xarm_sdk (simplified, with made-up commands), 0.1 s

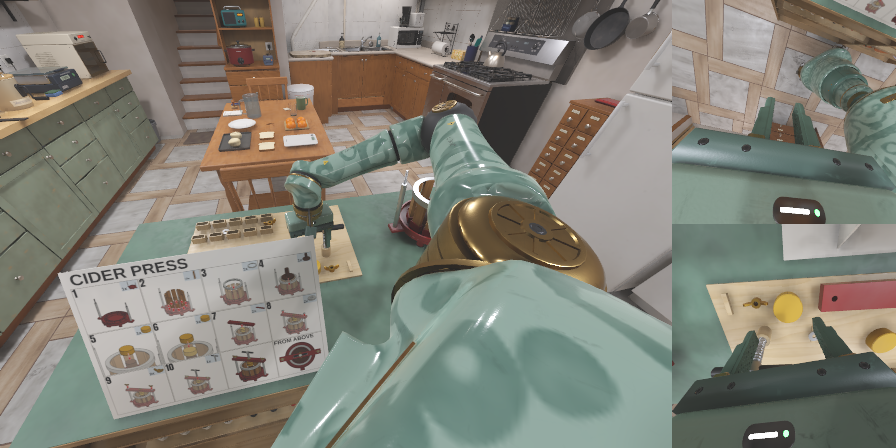R 388 -413 99, -1 0 -100, 59 81 0, 76. L 377 263 350, -1 0 -100, -66 -75 0, 26. Base. Head -58 42. Camera 93 -70 589, 40 -63 -67, -84 -54 0
right.set_servo_cartesian([388.0, -413.0, 99.1, -180.0, -0.4, 144.2])
right.set_gripper_position(590)
left.set_servo_cartesian([377.0, 263.2, 349.7, 180.0, 0.4, -41.4])
left.set_gripper_position(202)
base.move(0.0, 0.0, 0.0)
head.move(-57.5, 42.1)

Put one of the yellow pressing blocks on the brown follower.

right.set_servo_cartesian([393.0, -407.9, 89.9, -180.5, -0.6, 144.2])
left.set_servo_cartesian([376.2, 262.8, 349.9, 180.0, 0.4, -41.4])
